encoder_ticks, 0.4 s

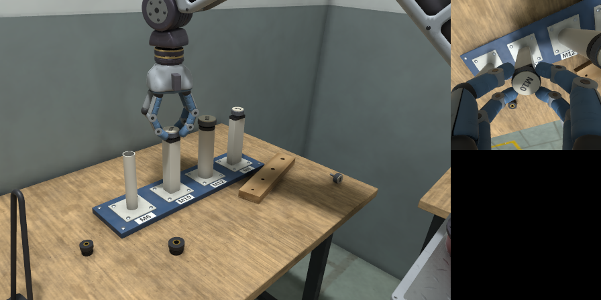R joints -19 41 78 0 62 130, 917 217 936, -1 0 -100, -36 -93 1, 25, tips 19 -21 146, 18 20 146, -18 20 146, -18 -19 146. Torso joints 357. Base. Camera 318 695 1261, 60 -67 -44, -72 -69 6
1827,2514,2930,2048,2758,3531,25,19,-21,146,18,20,146,-18,20,146,-18,-19,146,357,0,0,2048

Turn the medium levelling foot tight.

1812,2469,2964,2046,2717,3537,28,19,-23,146,18,25,146,-18,23,146,-18,-24,146,357,0,0,2048
